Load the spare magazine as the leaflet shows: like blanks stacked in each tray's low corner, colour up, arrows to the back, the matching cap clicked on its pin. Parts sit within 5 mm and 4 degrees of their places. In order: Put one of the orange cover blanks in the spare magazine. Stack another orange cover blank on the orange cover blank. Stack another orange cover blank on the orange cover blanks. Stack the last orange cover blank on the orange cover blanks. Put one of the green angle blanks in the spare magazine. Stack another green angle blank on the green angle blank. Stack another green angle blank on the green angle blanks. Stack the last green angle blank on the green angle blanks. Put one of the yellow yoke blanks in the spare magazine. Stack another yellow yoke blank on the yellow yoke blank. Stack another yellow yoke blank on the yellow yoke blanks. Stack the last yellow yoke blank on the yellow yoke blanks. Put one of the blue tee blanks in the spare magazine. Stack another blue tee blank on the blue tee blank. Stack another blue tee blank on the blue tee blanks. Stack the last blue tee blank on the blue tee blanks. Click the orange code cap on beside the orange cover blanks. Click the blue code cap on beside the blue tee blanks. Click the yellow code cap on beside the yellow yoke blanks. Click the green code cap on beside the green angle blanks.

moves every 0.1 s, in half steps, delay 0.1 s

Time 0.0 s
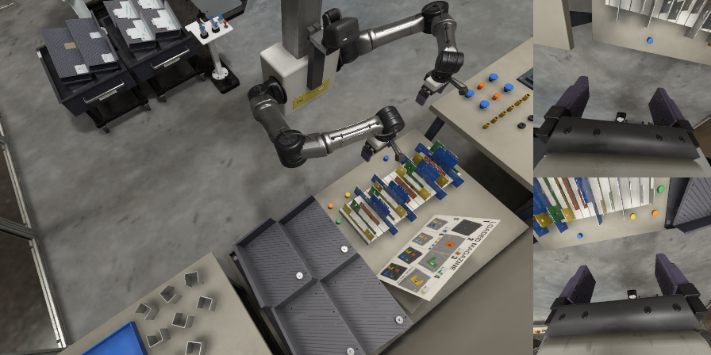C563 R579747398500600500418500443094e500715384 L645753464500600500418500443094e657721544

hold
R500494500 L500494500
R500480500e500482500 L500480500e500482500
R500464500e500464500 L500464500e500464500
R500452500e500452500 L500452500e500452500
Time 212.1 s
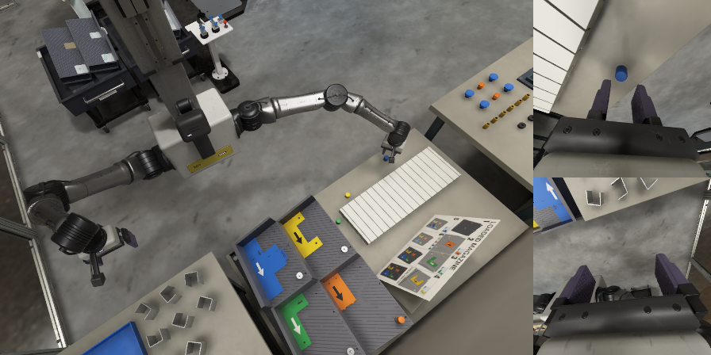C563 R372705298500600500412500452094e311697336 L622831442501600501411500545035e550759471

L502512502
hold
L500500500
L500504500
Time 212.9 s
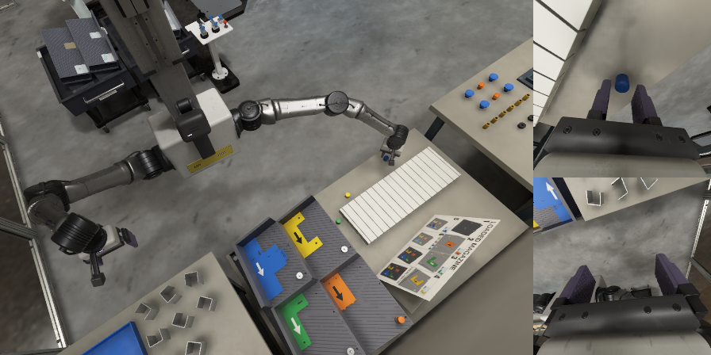C563 R372705298500600500412500452094e311697336 L622838442500600500410500544035e550761468

L500532500
L500514500
hold
hold
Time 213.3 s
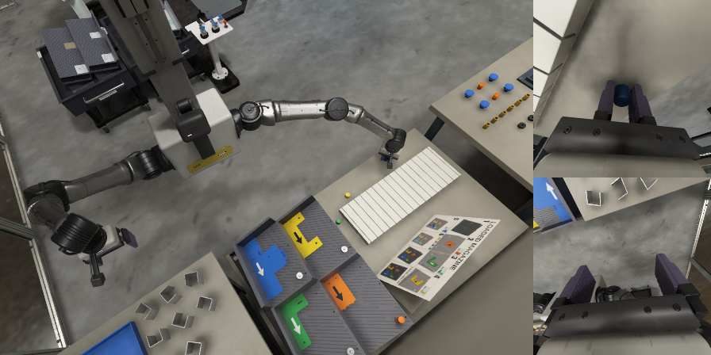C563 R372705298500600500412500452094e311697336 L622843442499600500410499544023e550766464

hold
hold
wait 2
L500476498
L495450492500502500500
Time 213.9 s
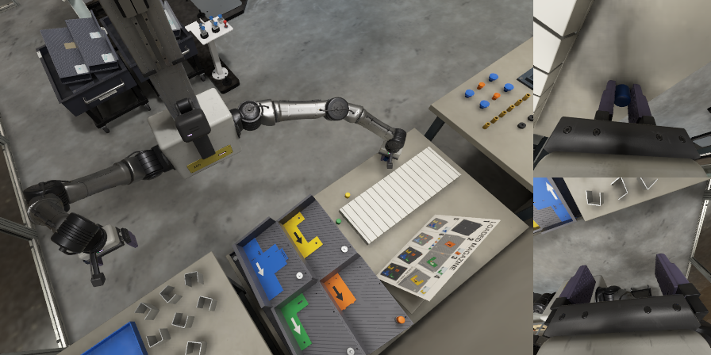C563 R372705298500600500412500452094e311697336 L622842442499600500410499544023e550765465

L477438470500512500500
L455444444500524500500e496458545
L435456421500532500500e497464534
L428464412500534500500
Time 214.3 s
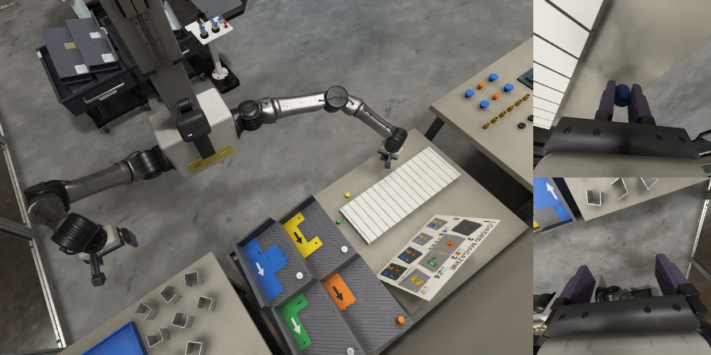C563 R373705299500600500412500452094e311697336 L616831434500600500416500554023e550758472

L426468410500536502500
L428468410500536502500
L430468412500536500500
L428468410500536500500
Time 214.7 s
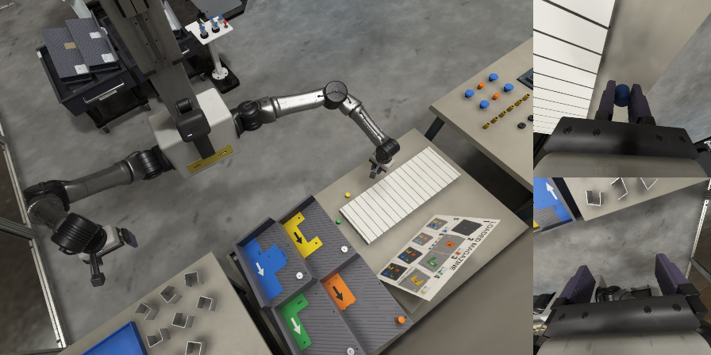C563 R372705298500600500412500452094e311697336 L601825416500600500432500573023e549755474

L428468410500536502500
L428466410500536502500e505480463
L428466412500536502500
L428466412500536500500
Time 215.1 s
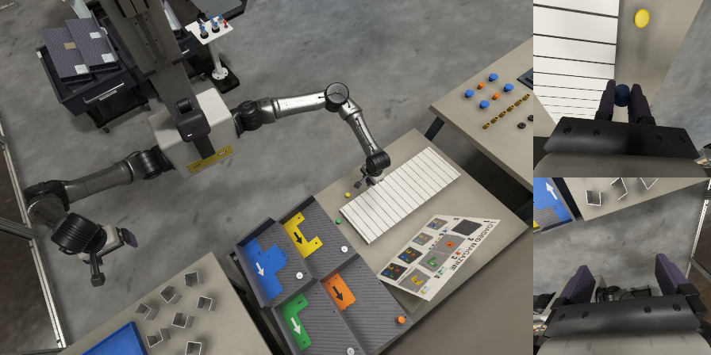C563 R372705298500600500412500452094e311697336 L585817395500600501455500590023e550751467

L428468412500536500500
L428468412500536500500
L428468410500536502500e500474434
L428468410500536502500
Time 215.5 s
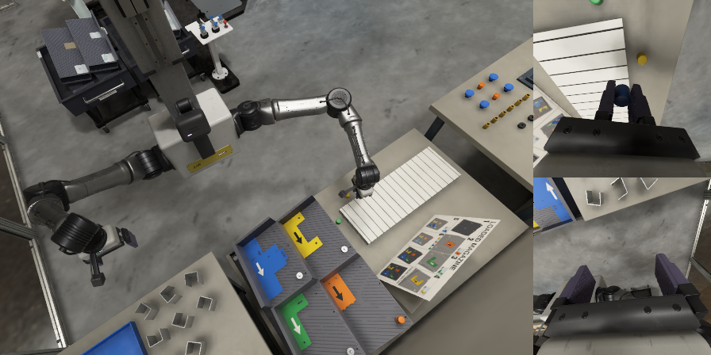C563 R372705298500600500412500452094e311697336 L572811380501600501476499597023e551749458

L430466410498536500500
L428468412498536500500
L428468412500536500500
L428468412500536500500e483476417
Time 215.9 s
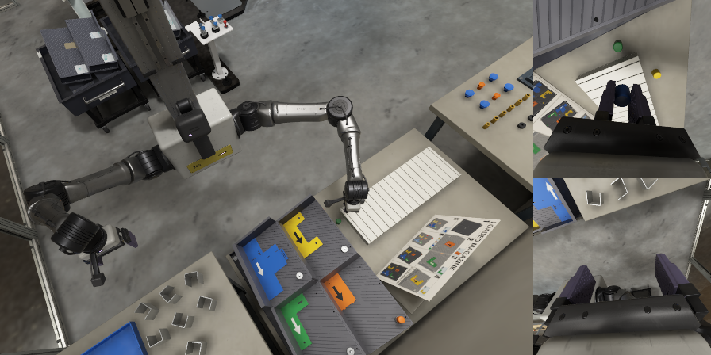C563 R372705298500600500412500452094e311697337 L557804361500600500502500600023e550744443

L428468410500536500500e478476414
L428466410500536500500e474482414
L428466412500536502500e470486414
L428468412500536502500e465486415
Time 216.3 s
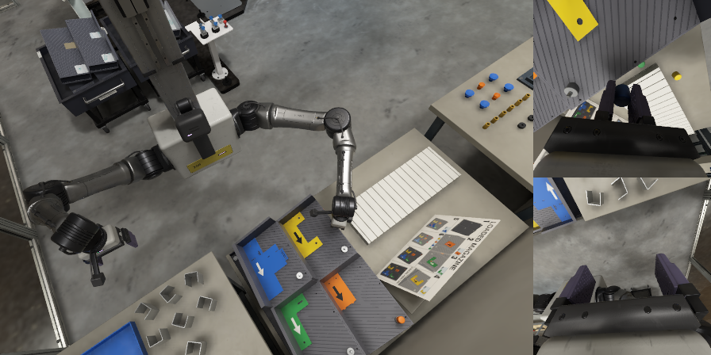C563 R372705298500600500412500452094e311697336 L543798343501600501528499596023e546740426

L428468412498536500500e458484413
L430470412498536500500e452484412
L428476410500536500500
L426484408500536500500
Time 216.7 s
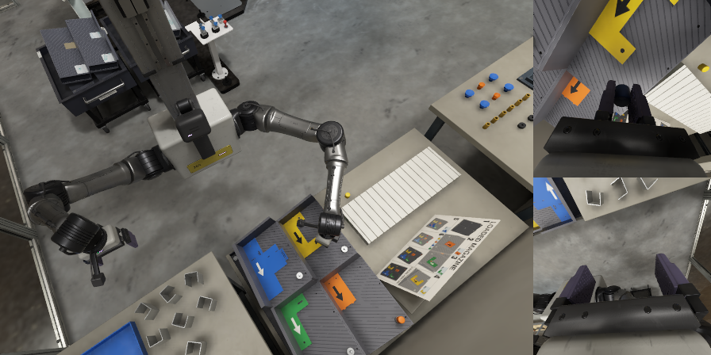C563 R372705298500600500412500452094e311698336 L528791325500600500551500586023e538737408

L424502408500538500500
L428514410498536500500
L430532416498534498500e424524414
L437542421498532498500
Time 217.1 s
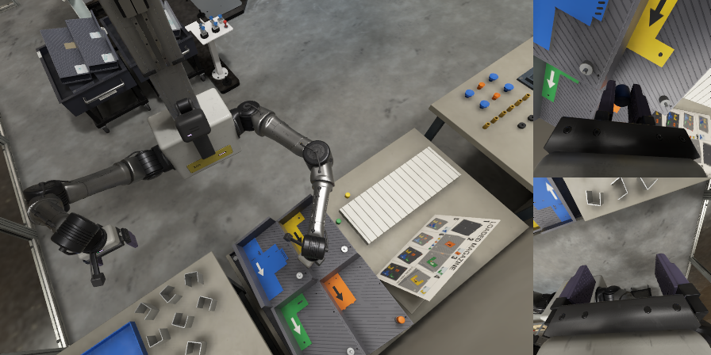C563 R372705298500600500412500452094e311697336 L513792306500600500572500570023e525740389

L448542436498526500500
L464534455500518500500
L484518477500510500500
hold
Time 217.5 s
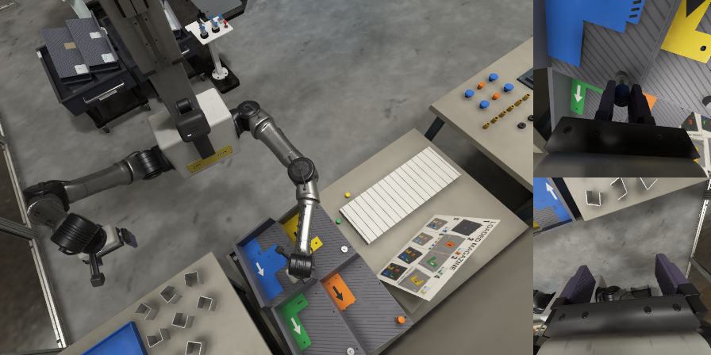C563 R372705298500600500412500452094e311697336 L503800294500600501582500557023e511746376

hold
hold
hold
L498500500
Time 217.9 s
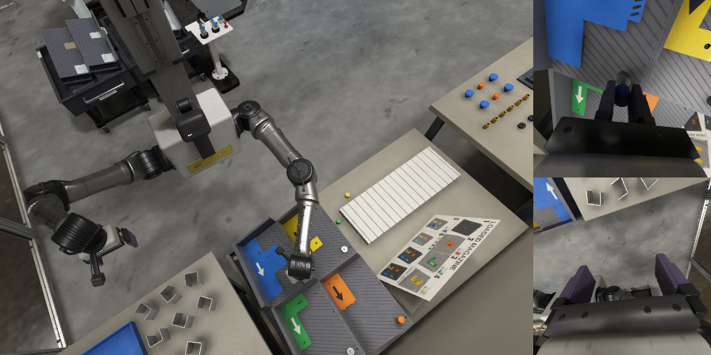C563 R372705298500600500412500452094e311697336 L503800294500600500583500556023e509747375

L500502500
L504502502500500498500
L506506501
L504510502
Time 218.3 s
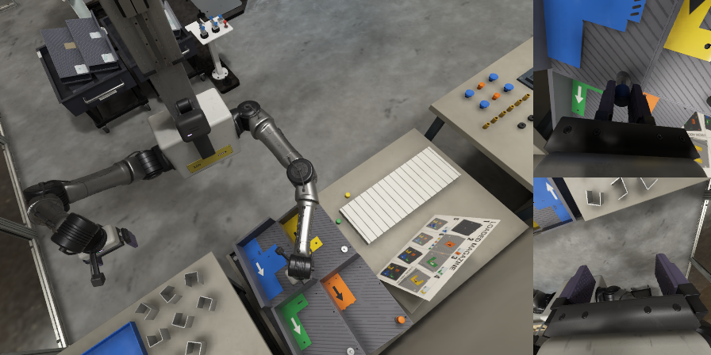C563 R372705298500600500412500452094e311697336 L504800294501600500583499556023e510747375

L500514502
L498516500
L500512500
hold
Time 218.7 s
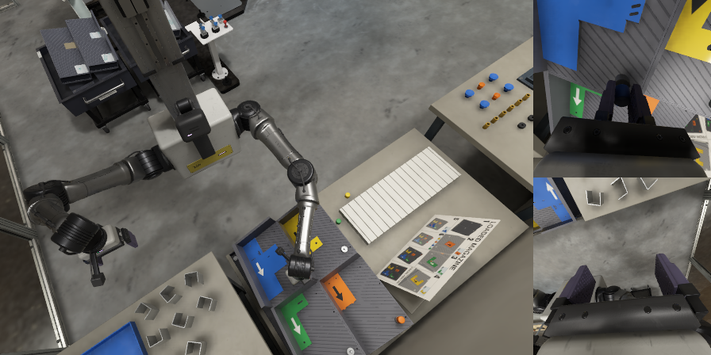C563 R372705298500600500412500452094e311697336 L504803294501600500583499556023e510749375

L500500500498500500500
hold
hold
hold
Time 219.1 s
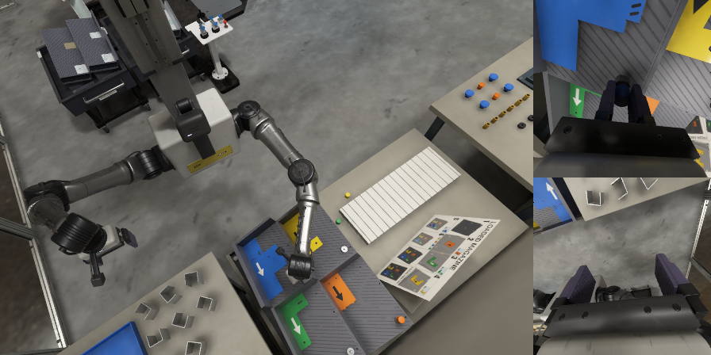C563 R372705298500600500412500452094e311697336 L504803294501600500583500556023e510748375

L500508500
L500516500
L498522500
L498518500
L498510500
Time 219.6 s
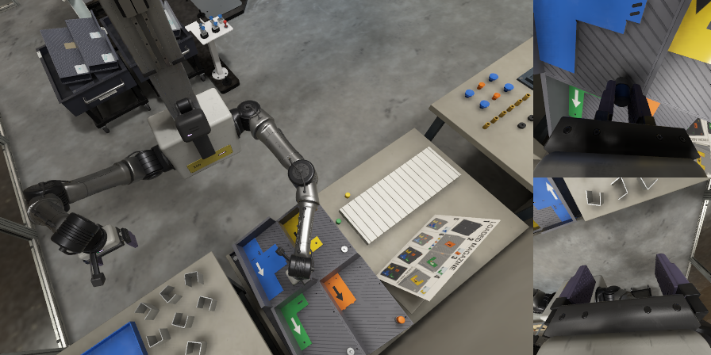C563 R372705298500600500412500452094e311697336 L504805294501600500583500556023e510750375

L498504500
L498502500
hold
hold
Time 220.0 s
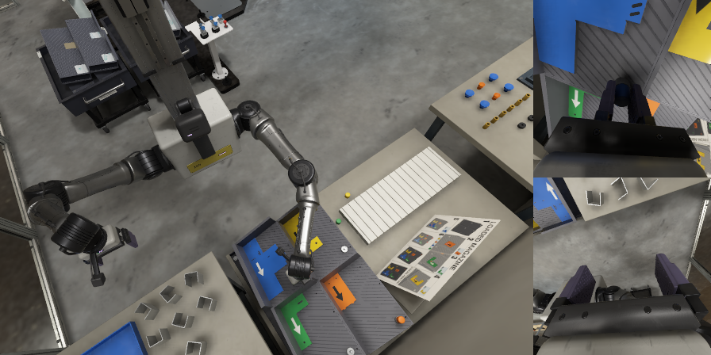C563 R372705298500600500412500452094e311697336 L504805294501600500583500556023e511750375

L498502500500500500512
hold
hold
hold
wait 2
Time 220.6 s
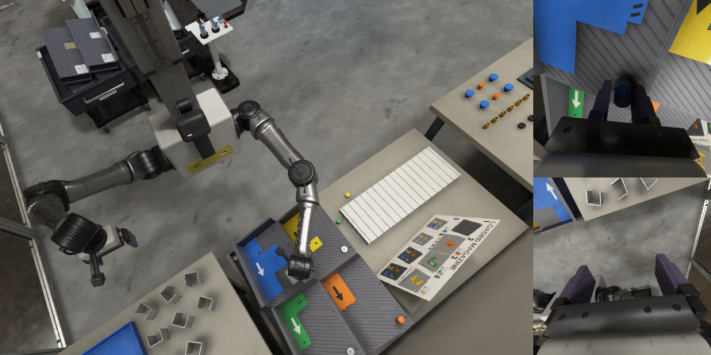C563 R372705298500600500412500452094e311697336 L504805294501600500583500556035e511750375

L502488500e498486498
L502466500
L509452515500498500500
L528458542500494500500
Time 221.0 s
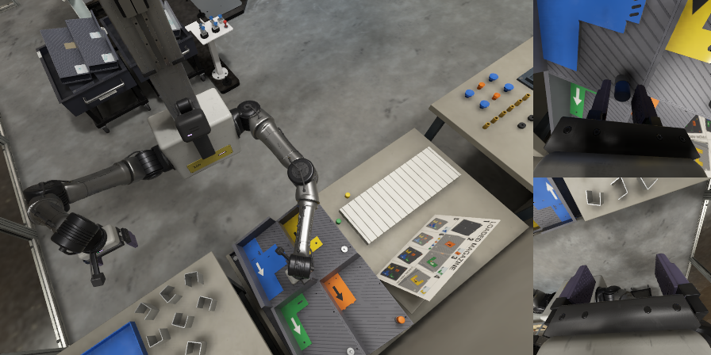C563 R372705298500600500412500452094e311697336 L504801294501600499583500556035e510747375

L548476568500490500500
L558498585500488500500e581478575
L560512591500486502500
L558516591502486502500
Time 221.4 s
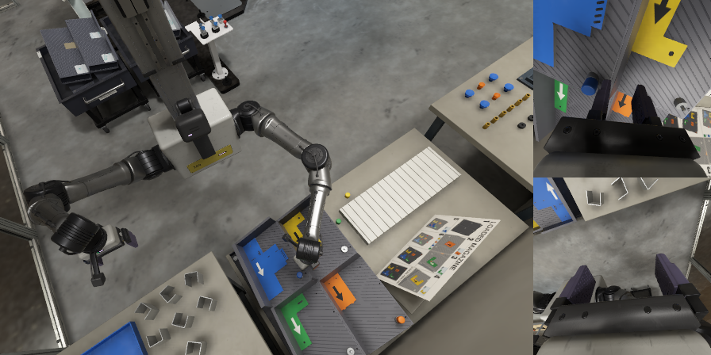C563 R373705298500600500412500452094e311698336 L515798311501600499578500563035e527741391

L560514591502486502500
L560514591500486500500e560498589
L562516593500486500500e554498592
L560516593502486500500e546498588
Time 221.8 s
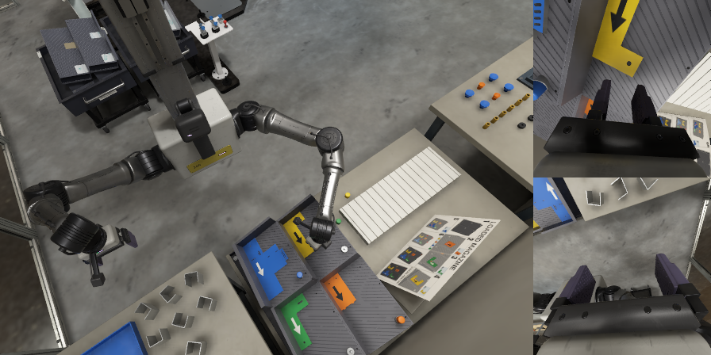C563 R372705298500600500412500452094e311698337 L525801327501600499572500570035e537742405

L560516591502486500500
L560514589500486500500
L560516591500486500500
L560516593500486500500
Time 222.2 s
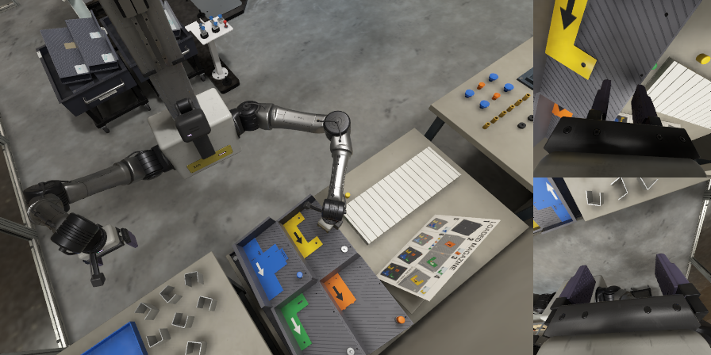C563 R372705298500600500412500452094e311697336 L539804348501600499564500577035e548743429

L560518591502486502500e520510591
L560524589502486500500e514508589
L558532587500486500500
L556542586500486500500
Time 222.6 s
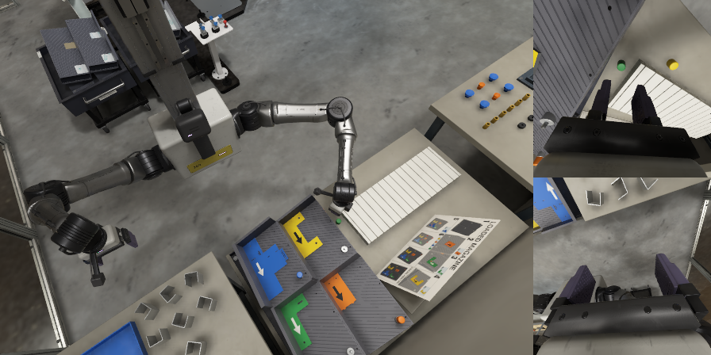C563 R372705298500600500412500452094e311698337 L551809367501600500556500583035e551746447

L551550582500488500500
L549560576502488500500
L546566570500488500500
L544572564500490500500
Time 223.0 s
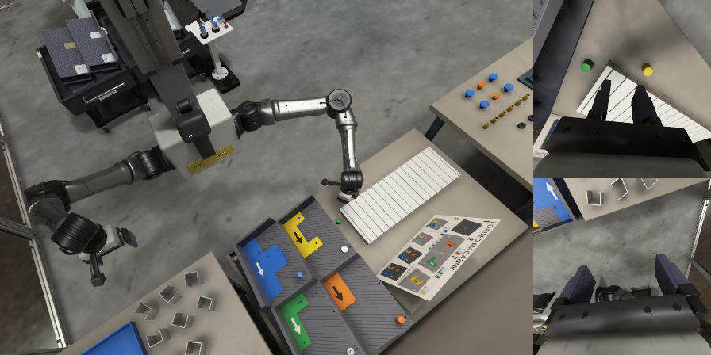C563 R372705298500600500412500452094e311698337 L560819381501600500549500587035e551750458

L537564555500492500500e497516532
L528552544500494500500e498508520
L518532527e499504512
L509516511500498500500e499504506
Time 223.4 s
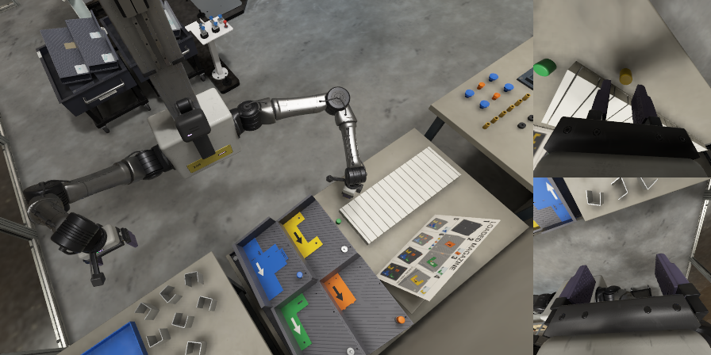C563 R372705298500600500412500452094e311697337 L567831392500600500544500590035e551754465

hold
hold
hold
L498520500
L498540500
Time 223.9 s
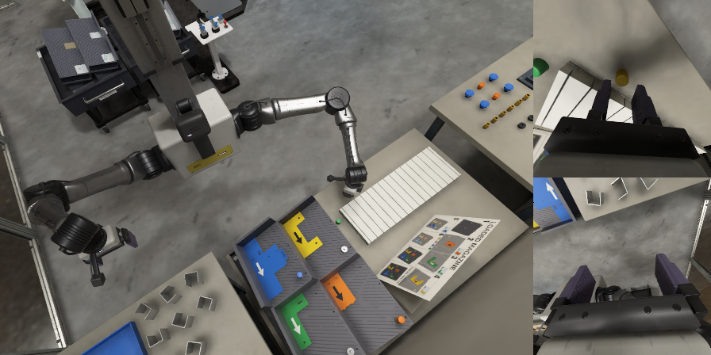C563 R372705298500600500412500452094e311697336 L568832392500600500544500590035e551755466

L498552500
L500548498500500500465
L500532500
L500514500
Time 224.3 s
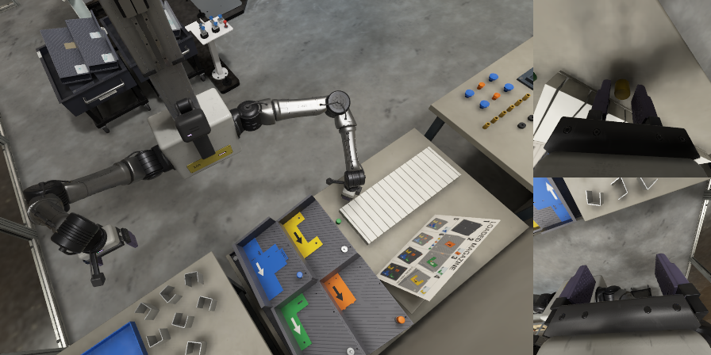C563 R372705298500600500412500452094e311697337 L567842392500600500544500590035e551758462

hold
hold
hold
hold
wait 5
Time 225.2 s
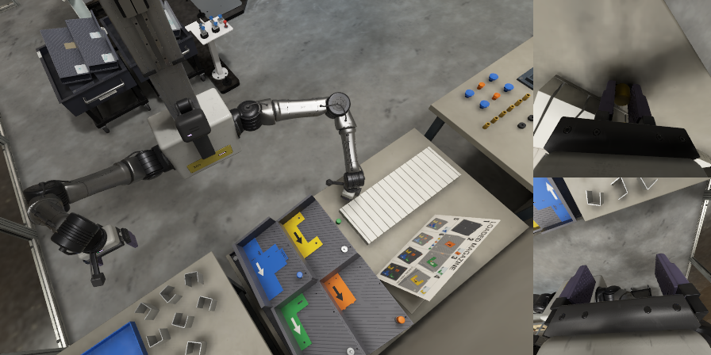C563 R372705298500600500412500452094e311697336 L567843392500600500544500590023e551758462

L500480500
L500456498
L496432482500498500500
L491420463500496500500
